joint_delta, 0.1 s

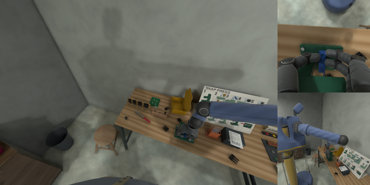R joints 78 50 -113 121 -64 -29 76, 561 -269 45, 11 -2 -99, 16 99 0, 13, tips 0 -22 160, 15 14 160, -15 14 160. Torso joints 863. Base. Camera 136 9 882, 70 15 -70, 20 -98 -1

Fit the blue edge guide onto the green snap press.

R495498500494505497494487t500512493i500490495m500495498 B500500500
